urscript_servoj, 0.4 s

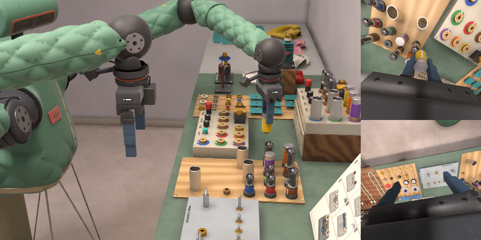R joints 15 118 5 116 124 -96 25, 507 -539 347, 0 0 -100, 0 100 0, 110. L joints 111 20 -105 86 -70 84 -104, 827 -39 160, 1 0 -100, -23 97 0, 29. Torso joints 489. Base. Camera 676 -1408 793, -8 90 -42, 100 7 -3
servoj([0.2704, 2.0586, 0.0841, 2.0293, 2.1587, -1.6689, 0.4427]) # right
rq_move(0) # right
servoj([1.9438, 0.3458, -1.8347, 1.5080, -1.2236, 1.4607, -1.8145]) # left
rq_move(187) # left
set_torso([0.489])
set_base([0.000, 0.000, 0.0000])

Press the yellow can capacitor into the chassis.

servoj([0.2694, 2.0579, 0.0830, 2.0291, 2.1567, -1.6683, 0.4420]) # right
servoj([1.9581, 0.5303, -1.8427, 1.6964, -1.2518, 1.4622, -1.9652]) # left
rq_move(252) # left
set_base([0.000, 0.000, 0.0001])
